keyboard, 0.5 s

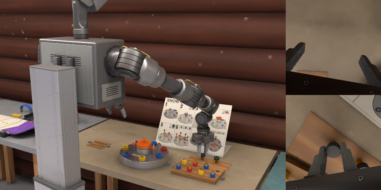R 321 752 1740, 0 100 0, 95 0 32, 27. L -162 614 2050, 29 88 37, 79 0 -62, 110. Base. Camera 788, 0 23 97, 100 1 0

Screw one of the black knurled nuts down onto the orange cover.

R> a20 r50 q13 x9
